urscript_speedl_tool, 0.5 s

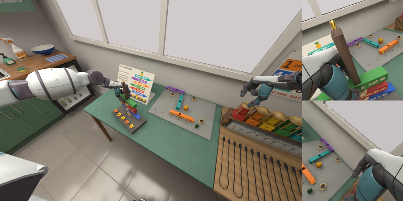R 497 366 372, -7 100 0, 14 1 99, 34, tips 21 21 153, 22 95 155, 9 54 92. L -192 531 544, 21 96 -17, -67 1 -74, 15, tips 24 -34 153, 25 -83 155, 9 -56 78. Base. Head 12 46. Camera 750, 0 71 70, 100 0 0

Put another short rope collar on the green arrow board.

speedl(in_tool([0.013, 0.045, 0.221, -0.04, 0.29, 0.26]), a=5) # right
rq_move(183) # right
set_thumb([0.000, 0.000, 0.000]) # right
set_index([0.000, 0.000, 0.000]) # right
set_middle([0.000, 0.000, 0.000]) # right
speedl(in_tool([-0.019, 0.020, -0.150, 0.03, -0.09, -0.13]), a=5) # left
rq_move(200) # left
set_thumb([-0.003, 0.019, 0.000]) # left
set_index([-0.003, -0.017, 0.001]) # left
set_middle([0.000, 0.004, 0.019]) # left
set_base([0.000, 0.000, 0.000])
set_head([0.00, 0.00])
